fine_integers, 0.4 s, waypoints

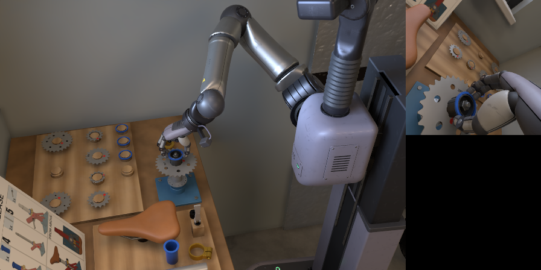R 436 -92 152, -2 -5 -100, 97 -24 -1, 37, tips 13 14 104, 20 64 105, 5 64 105, -8 35 52. Base. Camera 463 863 1044, -8 -75 -65, -99 11 -1
43629,-9231,15156,24505,19194,-738,3731,1298,1393,10437,2028,6374,10480,541,6394,10512,-819,3456,5158,0,0,0

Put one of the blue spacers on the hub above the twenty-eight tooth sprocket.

43591,-9226,14787,24507,19191,-739,2238,1300,1809,10464,2011,6213,10457,540,6166,10456,-816,3458,5149,19,1,-1
